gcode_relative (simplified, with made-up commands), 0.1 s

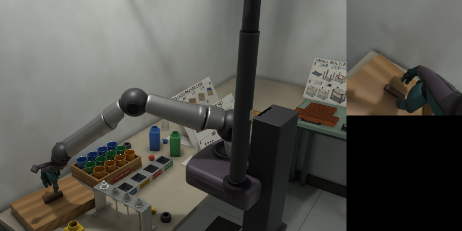R 661 393 116, 0 0 -100, 100 -7 0, 45, tips 15 16 124, 24 75 126, 6 77 125, -10 40 66, -21 39 59. Base. Camera -519 1003 1026, 59 -69 -43, -76 -65 0

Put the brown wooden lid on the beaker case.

G91 G1 X-0.6 Y0.2 Z-8.3 A0.0 B0.0 C0.0 S37.9
M100 (thumb) 0.0 1.2 0.0
